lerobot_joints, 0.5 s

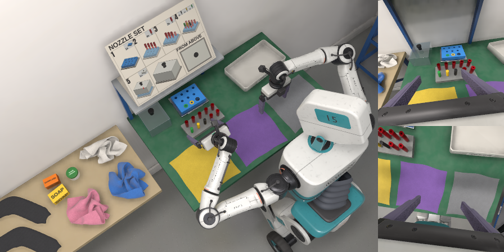R joints 128 16 -93 92 -53 97 -103, 371 -24 175, 0 0 -100, 0 -100 0, 128. L joints 88 80 -59 135 70 -82 55, 478 315 152, 77 0 -64, 1 -100 0, 128. Torso joints 195. Base. Camera -244 720 1763, 42 -20 -88, -58 -81 -9
{"right_j1.pos": 128.1, "right_j2.pos": 16.3, "right_j3.pos": -92.6, "right_j4.pos": 91.9, "right_j5.pos": -53.0, "right_j6.pos": 96.8, "right_j7.pos": -103.1, "right_grip.pos": 100, "left_j1.pos": 88.3, "left_j2.pos": 79.9, "left_j3.pos": -59.1, "left_j4.pos": 135.3, "left_j5.pos": 69.7, "left_j6.pos": -81.9, "left_j7.pos": 54.7, "left_grip.pos": 100, "t1.pos": 194.9, "forward.pos": 0.0, "left.pos": 0.0, "turn_left.pos": 0.0}

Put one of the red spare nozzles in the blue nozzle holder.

{"right_j1.pos": 128.1, "right_j2.pos": 16.4, "right_j3.pos": -92.6, "right_j4.pos": 91.9, "right_j5.pos": -53.0, "right_j6.pos": 96.8, "right_j7.pos": -103.1, "right_grip.pos": 100, "left_j1.pos": 82.9, "left_j2.pos": 75.3, "left_j3.pos": -62.6, "left_j4.pos": 127.1, "left_j5.pos": 62.2, "left_j6.pos": -75.9, "left_j7.pos": 52.0, "left_grip.pos": 70, "t1.pos": 194.9, "forward.pos": 0.0, "left.pos": 0.0, "turn_left.pos": 0.0}
